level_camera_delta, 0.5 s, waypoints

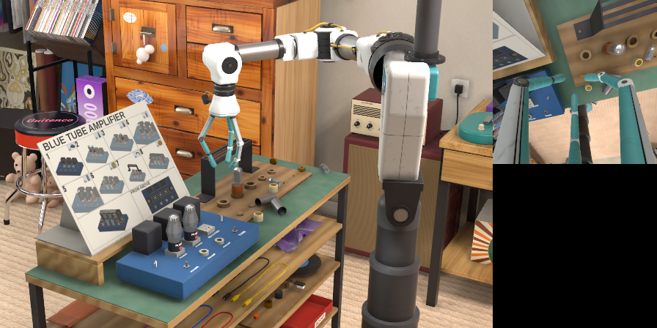R -57 824 2099, 0 100 -1, 97 1 23, 45, tips 0 -29 199, 25 15 199, -25 14 199. Base. Camera 992, 0 37 93, 100 -1 0

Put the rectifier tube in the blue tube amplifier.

R527508592500624500501t500500500i500500500m500500500 B500500500
